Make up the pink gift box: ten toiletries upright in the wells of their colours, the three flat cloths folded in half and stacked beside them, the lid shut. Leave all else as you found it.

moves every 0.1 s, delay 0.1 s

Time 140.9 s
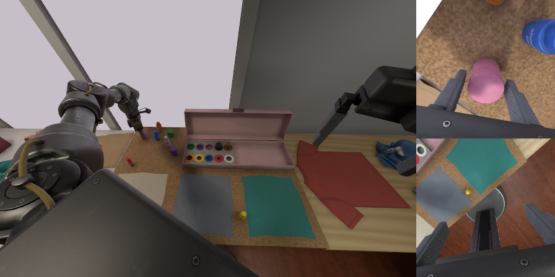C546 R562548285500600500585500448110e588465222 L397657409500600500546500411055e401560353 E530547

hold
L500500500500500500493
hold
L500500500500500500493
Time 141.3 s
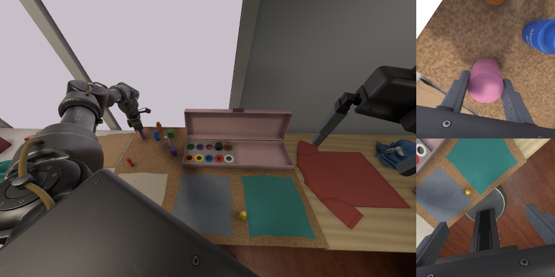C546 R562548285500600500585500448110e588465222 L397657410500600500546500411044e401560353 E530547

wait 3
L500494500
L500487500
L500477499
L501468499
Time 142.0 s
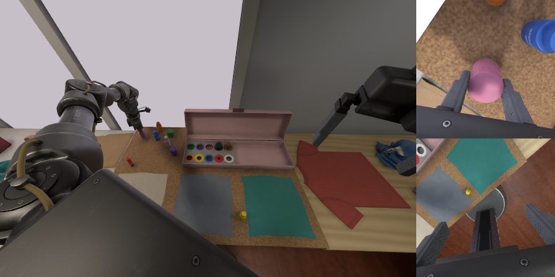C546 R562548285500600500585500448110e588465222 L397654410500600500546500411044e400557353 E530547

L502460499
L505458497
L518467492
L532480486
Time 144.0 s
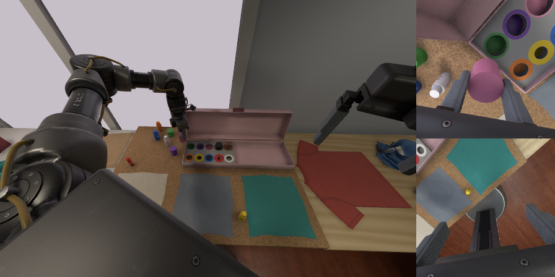C546 R562548285500600500585500448110e587464222 L471634383499600500546501411044e422544361 E530547

L548499500e545489508
L549500501e546493506
L548500501
L545503501
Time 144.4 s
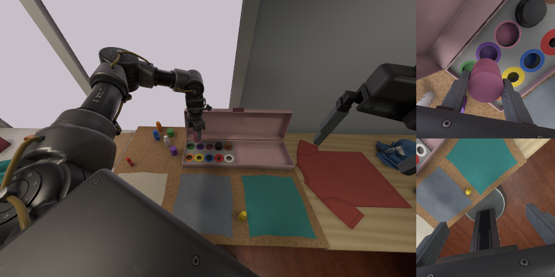C546 R562548285500600500585500448110e587464222 L491634383499600500546500411044e441541363 E530547

L532514501
L518524500
L506528500
L501524500
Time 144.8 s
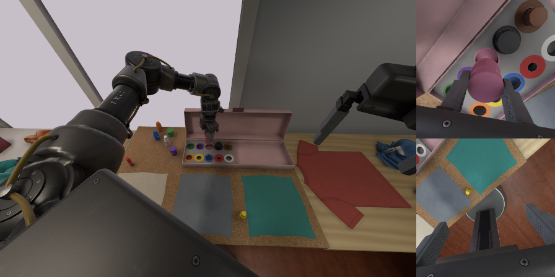C546 R562548285500600500585500448110e587465222 L502641382499600500546500411044e451547364 E530547

L499518500
L500512500
L500507500
hold
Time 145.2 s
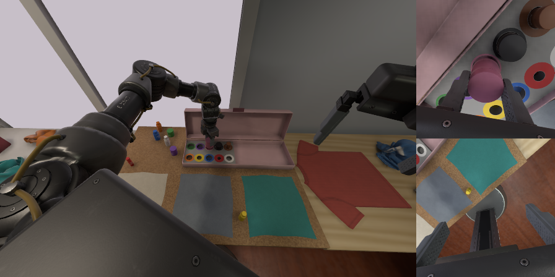C546 R562548285500600500585500448110e587465222 L502648383499600500546500411044e452551364 E530547

hold
hold
hold
hold
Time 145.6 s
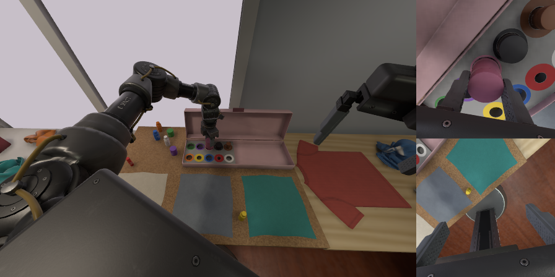C546 R562548285500600500585500448110e587465222 L502649383499600500546500411044e452551364 E530547

hold
L500500499
L500503499
L500505499
L500506500
L500505500
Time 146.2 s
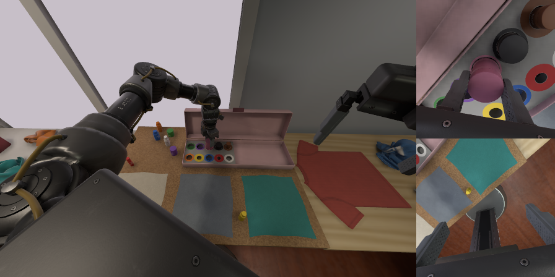C546 R562548285500600500585500448110e587465222 L502650382499600500546500411044e452552364 E530547

L500504500
L500504500
L500504500
L500504500
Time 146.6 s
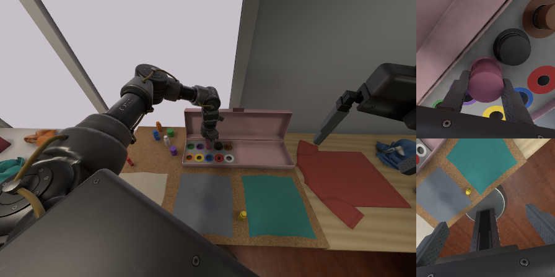C546 R562548285500600500585500448110e587465222 L502652382499600500546500411044e452554364 E530547

L500504500
L500505500
L500505499
L500505499
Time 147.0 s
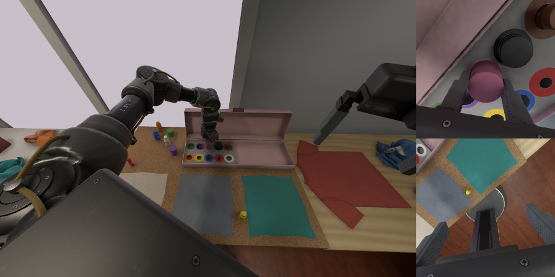C546 R562548285500600500585500448110e587465222 L502654382499600500546500411044e453555364 E530547

L500503500
hold
L499501500
hold
hold
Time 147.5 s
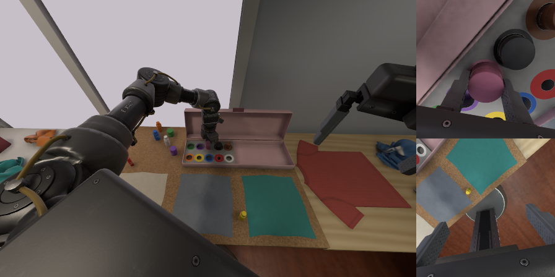C546 R562548285500600500585500448110e587465222 L502655382500600500546500411044e453556364 E530547

L500501500500500500510
L500501500500500500508
hold
hold
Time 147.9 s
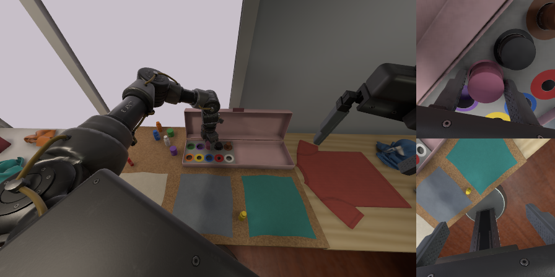C546 R562548285500600500585500448110e587465222 L502655382500600500546500411052e453556364 E530547

hold
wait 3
L500493500
L499485500
L498475499
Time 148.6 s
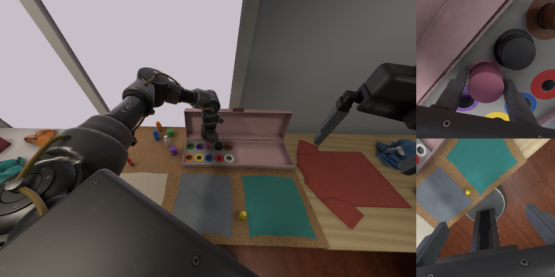C546 R562548285500600500585500448110e587465222 L502654382500600500546500411052e452554364 E530547

L495471498500499500503
L481476497
L465486495500500500503
L454494493
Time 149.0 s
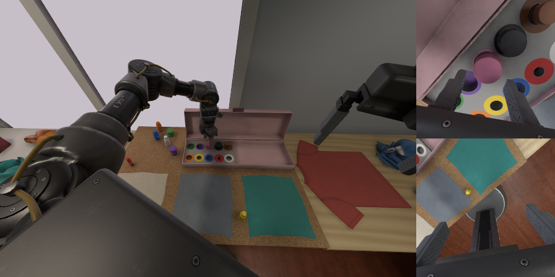C546 R562548285500600500585500448110e587465222 L497644382500600501546501411056e442548364 E530547

L451498493
L451500493
L452500493499500500503e454497491
Re500499501 L452500492e456496488
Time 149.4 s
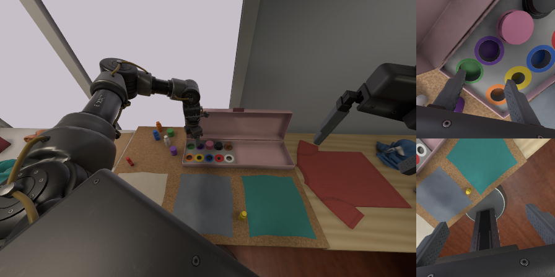C546 R562548285500600500585500448110e588464222 L478643379500600501546501411059e423548362 E530547

L452500492
L452502492
L455502494
L467514495
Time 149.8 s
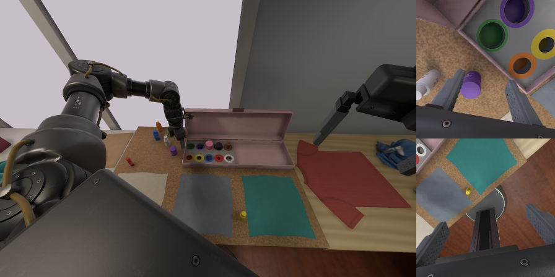C546 R562548286500600500585500448110e587465222 L458643377500600500546500411059e405548356 E530547

L480524497500500500503
L492528498
L498525500
L500520500
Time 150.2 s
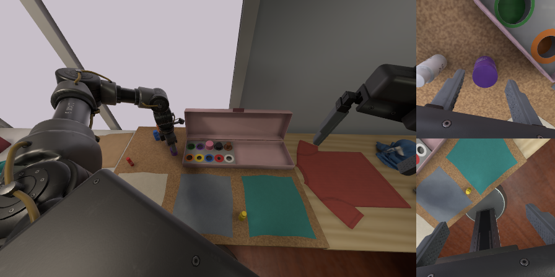C546 R562548285500600500585500448110e587465222 L451653376500600500546500411062e403553354 E530547

L500514500
L500507500
hold
hold
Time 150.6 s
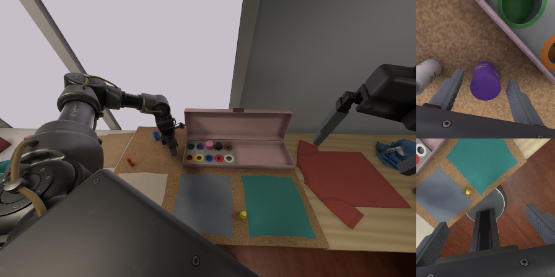C546 R562548285500600500585500448110e587465222 L451658376500600500546500411062e404555355 E530547

L500500499500500500493
hold
hold
L500499500500500500493
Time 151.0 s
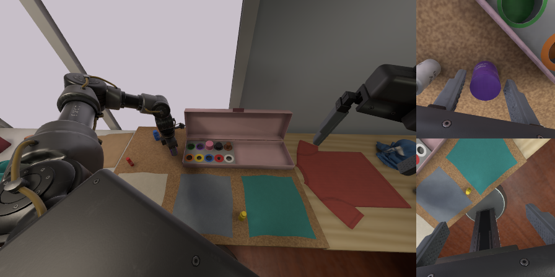C546 R562548285500600500585500448110e587465222 L450658376500600500546500411055e403555355 E530547

hold
L500500500500500500493
L500500500
L500500500500500500493
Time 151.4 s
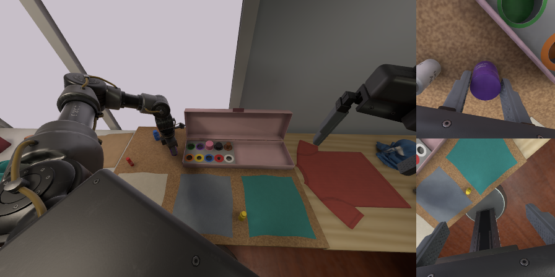C546 R562548285500600500585500448110e587465222 L450658376500600500546500411041e403555355 E530547

hold
L500500500500500500493
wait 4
L500494500e501494501
L500487500
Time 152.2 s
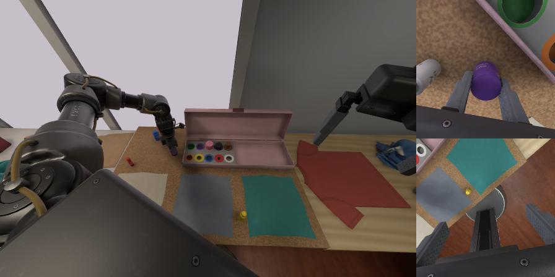C546 R562548285500600500585500448110e587465222 L450657376500600500546500411037e403555355 E530547

L501478499
L502473499
L508468501
L516470503
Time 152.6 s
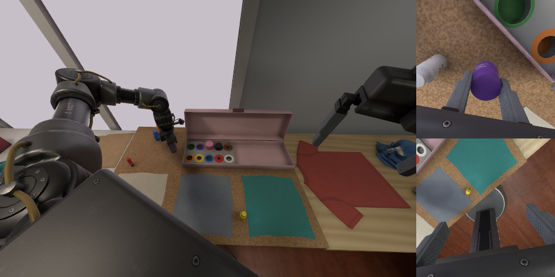C546 R562548285500600500585500448110e588465222 L451647376501600500546500411037e402550354 E530547

L530480506
L540492508
L545499510e544495517
L546500510e544496515
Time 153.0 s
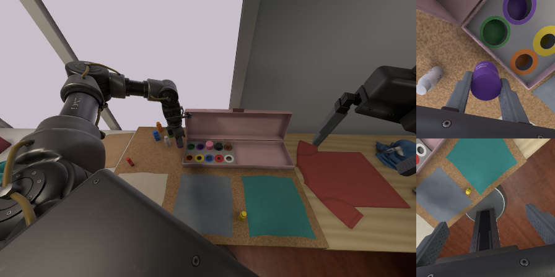C546 R562548285500600500585500448110e587465222 L466642378500600500546500411037e414547359 E530547

L545499509
L542499508
L536503507
L530507507
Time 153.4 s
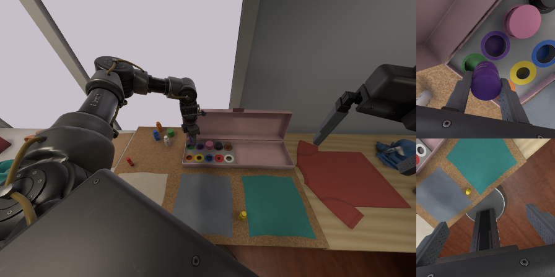C546 R562548285500600500585500448110e587465222 L483642382500600500546500411037e431547363 E530547

L519513504
L509516502
L502515501
L500511500
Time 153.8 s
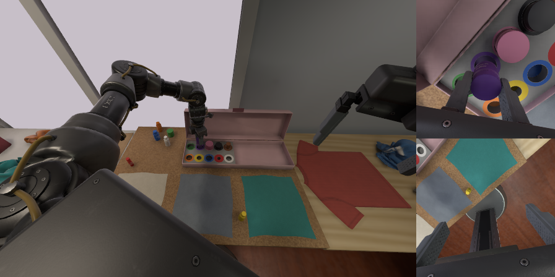C546 R562548285500600500585500448110e587465222 L488648383500600500546500411037e437551364 E530547

L500505500
hold
L500500500
hold
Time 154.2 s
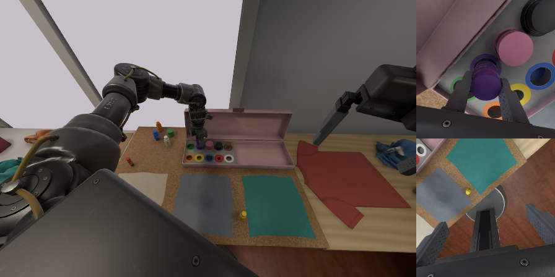C546 R562548285500600500585500448110e587465222 L488649383500600500546500411037e437552364 E530547

hold
L500500500
L500501500
L501503500
L500505500
L500505500
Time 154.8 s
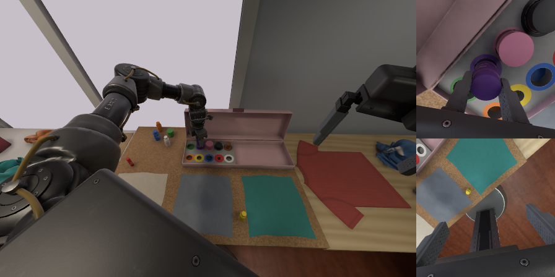C546 R562548285500600500585500448110e587465222 L488650383500600500546500411037e438553364 E530547

L500505500
L500505499
L500505499
L500505499
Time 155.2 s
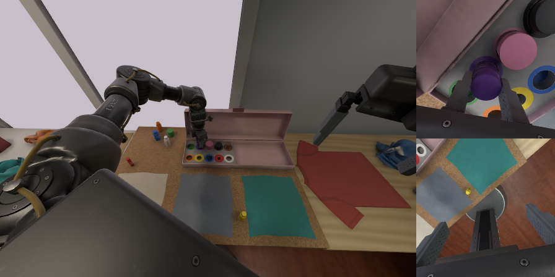C546 R562548285500600500585500448110e587465222 L488653383500600500546500411037e438554364 E530547

L500505500
L500506500
L500505500
L500505500
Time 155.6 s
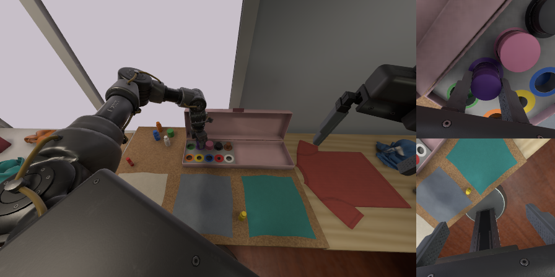C546 R562548285500600500585500448110e587465222 L488655383500600500546500411037e439556364 E530547

L500505500
L500505500
L500504500
L500500500
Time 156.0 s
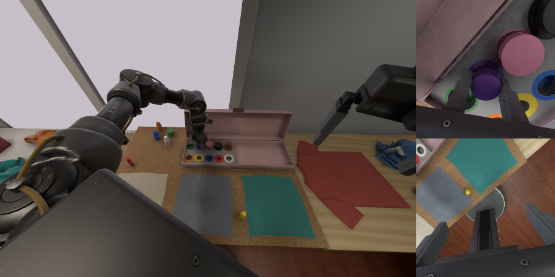C546 R562548285500600500585500448110e587465222 L488657383500600500546500411037e439557364 E530547

hold
hold
hold
hold
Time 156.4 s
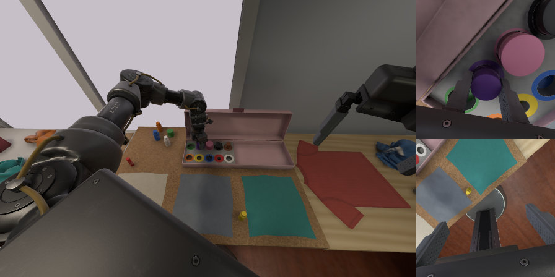C546 R562548285500600500585500448110e587465222 L488657383500600500546500411037e439557364 E530547

hold
L500500500500500500510
L500500500500500500509
hold
hold
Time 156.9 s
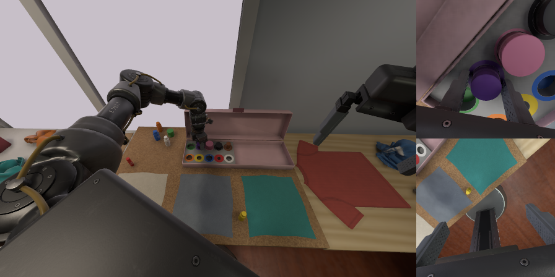C546 R562548285500600500585500448110e587465222 L488657383500600500546500411047e439557364 E530547

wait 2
L500493499
L500485499
L500474500
L498468500
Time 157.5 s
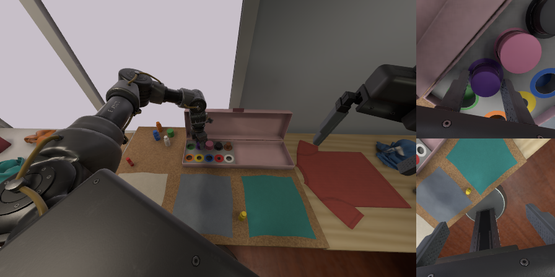C546 R562548285500600500585500448110e587465222 L488653383500600500546500411046e437554364 E530547

L487468500
L473474500500501500504
L459485500500503500500
L452495499500504500507e459494490
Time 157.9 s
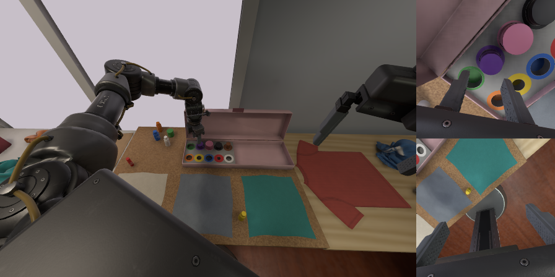C546 R562548285500600500585500448110e587465222 L481641383501600500545500411046e426548362 E530547

L449500499500504501500e457496488
Re500499500 L451500499499504500503e460498487
L452500504499504500500e462500486
L454500511500503500503e469499487
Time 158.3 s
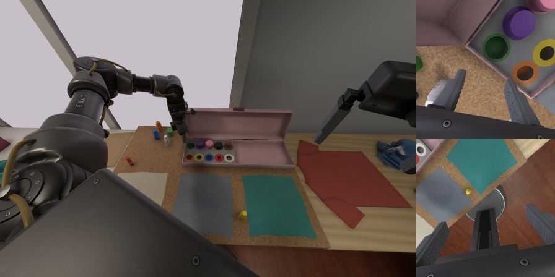C546 R562547285500600500585500448110e587464222 L461640383501600500540500408056e410546357 E530547

L458501522500503501500
L466499532500504501503
L475500541500504501500
L482501545500504500503
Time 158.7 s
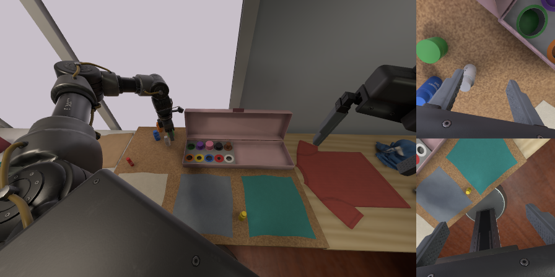C546 R562548285500600500585500448110e588465222 L445641394500600500535500406062e406547356 E530547

L487503546501504500500
L489507543501503501500
L493518530501502501500
L497529515
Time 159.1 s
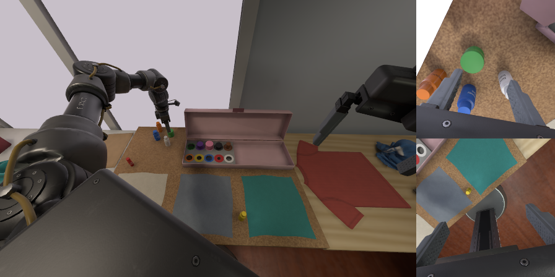C546 R562548285500600500585500448110e587465222 L440643411500600500530500405065e418551360 E530547

L499532504
L500528501
L501520500
L501514500
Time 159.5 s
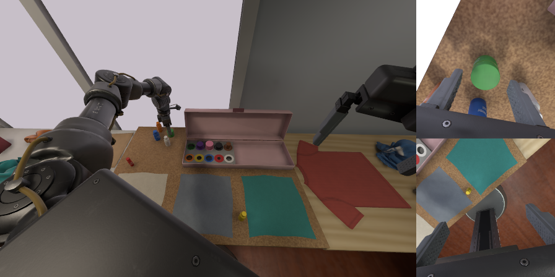C546 R562548285500600500585500448110e587465222 L439655414500600500530500405065e422558361 E530547

L501507500
hold
hold
L500500499500500500493
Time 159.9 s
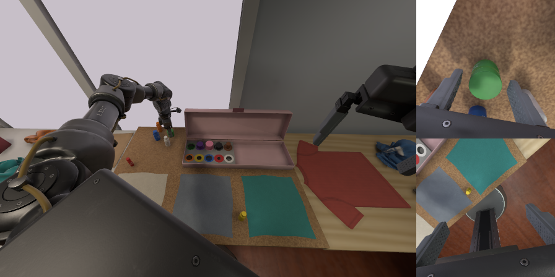C546 R562548285500600500585500448110e587465222 L440658414500600500530500405065e422559361 E530547

hold
L500500500500500500493
L500500500500500500493
L500500500500500500493
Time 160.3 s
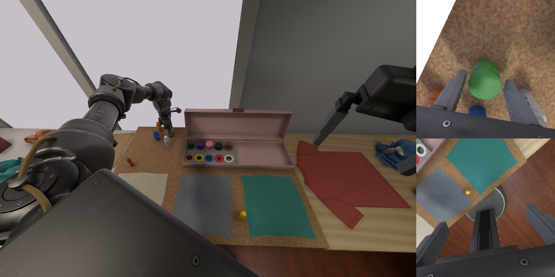C546 R562548285500600500585500448110e587465222 L440658414500600500530500405051e422560361 E530547

L500500500500500500493
L500499500500500500493
L500499499500500500493
hold
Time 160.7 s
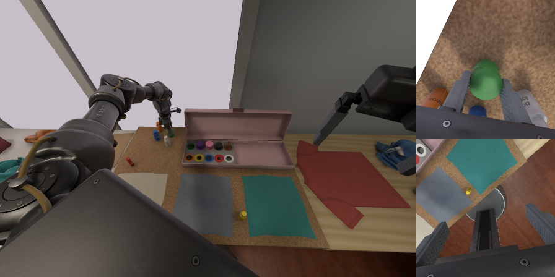C546 R562548285500600500585500448110e587465222 L440658414500600500530500405041e422559361 E530547

L500500500500500500493
hold
hold
hold
